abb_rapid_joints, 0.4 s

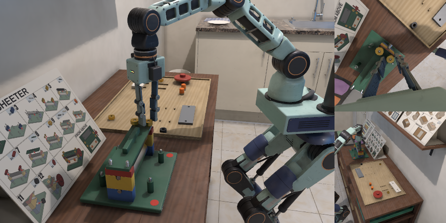R joints -1 47 43 64 -30 80 -88, 590 238 153, 0 1 -100, -80 -60 0, 33. Torso joints 241. Base. Camera 607 1027 548, -9 -90 -44, -99 10 -1
MoveAbsJ [-1.0,46.5,42.9,63.9,-29.9,79.8,-87.6], vmax, fine, tool0;
g_MoveTo 33.2;
Set_torso [241.0];
Set_base [0.0,0.0,0.0];

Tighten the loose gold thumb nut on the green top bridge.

MoveAbsJ [-0.3,47.1,44.1,65.1,-31.4,78.5,-95.6], vmax, fine, tool0;
g_MoveTo 12.2;
Set_base [0.0,-0.1,0.0];
